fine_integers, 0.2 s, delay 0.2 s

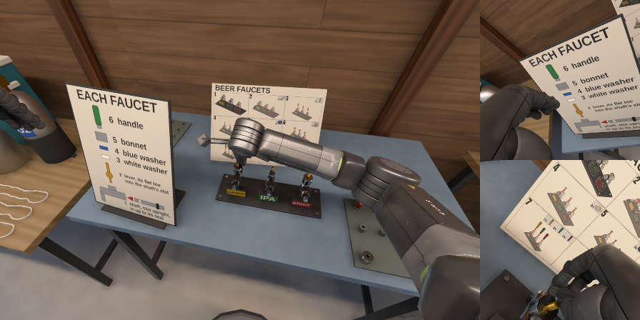R 530 -93 129, 0 0 -100, 98 -20 0, 0, tips 15 58 113, 24 57 124, 5 49 120, -10 41 60, -22 40 53. L 342 268 423, 0 0 -100, -100 0 0, 96, tips 15 12 123, 21 -106 124, 4 -106 125, -13 -107 122, -28 -104 102. Base. Head -9 45. Camera 75 -16 620, 69 -11 -72, -16 -99 0
52974,-9326,12894,-24299,-19905,66,0,1525,5833,11331,2378,5650,12416,455,4913,12004,-1005,4138,6006,-2168,4004,5323,34236,26816,42340,22220,-22182,20,9600,1507,1201,12308,2108,-10567,12423,399,-10620,12530,-1252,-10690,12154,-2813,-10437,10222,0,0,0,-1634,7938

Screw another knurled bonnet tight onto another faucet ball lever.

52515,-8311,12782,-16113,-26922,59,2255,1521,3303,12550,2405,6216,12526,592,6169,12506,-1005,4021,6599,-2123,3921,5932,34207,26949,42314,22206,-22183,6,9600,1507,1201,12308,2108,-10566,12423,399,-10619,12530,-1252,-10690,12154,-2813,-10437,10222,-15,10,3,-1640,7938
